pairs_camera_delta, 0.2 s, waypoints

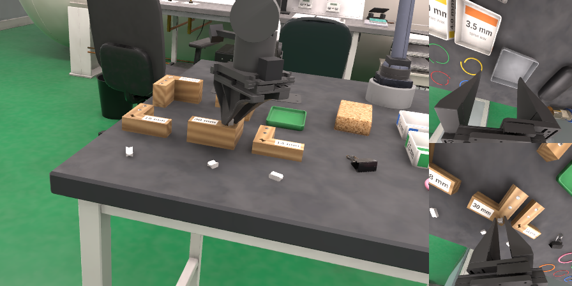R 24 -41 692, -8 91 40, 85 -15 51, 16. L 641 -2 578, -10 92 39, 99 12 -4, 75. Camera 287, 8 -91 -40

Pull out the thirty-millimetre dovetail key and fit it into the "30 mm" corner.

R: position x=+0 y=-1 z=+1 rotation rx=+0.2 ry=+0.0 rz=+0.0 grip=-1 | L: position x=+0 y=+0 z=+0
